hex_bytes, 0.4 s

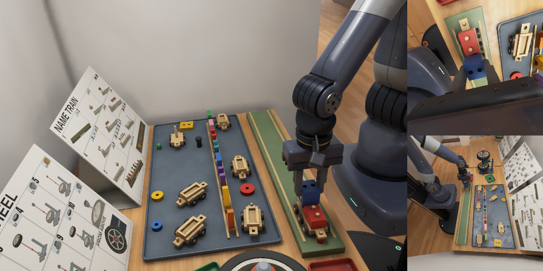R 180 504 563, -1 100 1, -100 -1 -10, 37. Base. Camera 601, -5 52 85, 99 10 0

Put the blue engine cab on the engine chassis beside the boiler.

8038018F7800800800C00800800800
